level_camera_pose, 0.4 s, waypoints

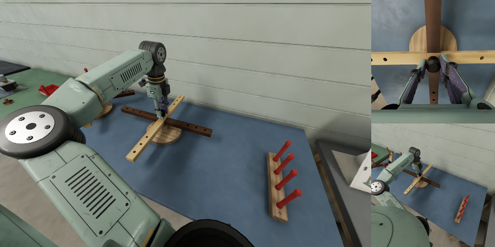R -110 372 493, 0 100 0, 39 0 92, 30. Base. Head 23 42. Camera 504, 0 67 74, 100 0 0
R472593373500600500539500592030 B500500500 E500500

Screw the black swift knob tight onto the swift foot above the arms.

R472595373500600500539500592022
